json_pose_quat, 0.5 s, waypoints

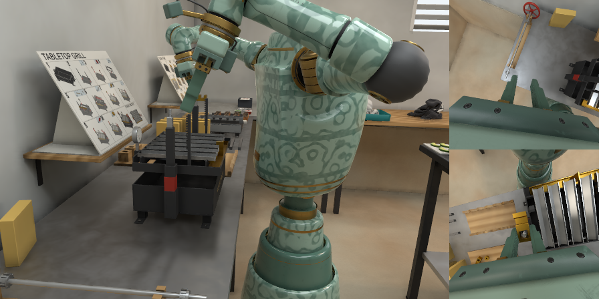R 326 -230 320, -27 8 -96, 26 96 0, 24. L 397 431 389, 39 2 -92, -10 -99 -7, 28. Base. Camera 440 1076 484, -16 -95 -27, -99 16 3
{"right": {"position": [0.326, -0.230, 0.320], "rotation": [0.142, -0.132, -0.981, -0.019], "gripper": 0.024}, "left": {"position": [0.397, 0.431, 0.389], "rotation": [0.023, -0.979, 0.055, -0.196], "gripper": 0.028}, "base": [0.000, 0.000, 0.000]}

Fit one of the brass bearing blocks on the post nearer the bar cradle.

{"right": {"position": [0.326, -0.230, 0.300], "gripper": 0.000}, "left": {"position": [0.397, 0.431, 0.388]}}
